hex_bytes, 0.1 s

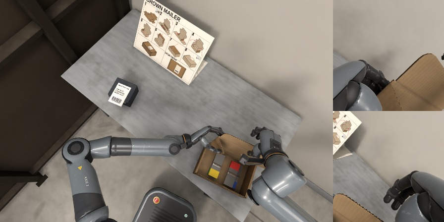R 313 689 107, -3 100 3, 43 -1 90, 49, tips 16 12 124, 26 79 125, 6 77 125, -15 79 121. L 245 831 135, 89 11 -44, -44 2 -90, 45, tips 16 -8 123, 25 -69 124, 6 -69 125, -15 -69 121. Base. Camera 1827, 1 95 31, 100 -1 0

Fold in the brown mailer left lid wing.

7B28517A47F88C07F057D80081B80080080080080080080080080080080580382180080080094D8008008007FE811800800815800802815800800800800
